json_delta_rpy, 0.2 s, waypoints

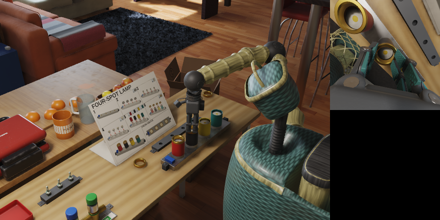R 498 -140 136, 1 -1 -100, 55 -84 1, 44. Base. Camera -328 1010 1120, 55 -64 -54, -76 -65 -1

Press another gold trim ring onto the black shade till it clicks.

{"arm": {"position": {"x": 0.1, "y": -0.4, "z": -18.6}, "rotation": {"roll": 0.0, "pitch": 0.5, "yaw": 0.0}, "grip": 0.38}}
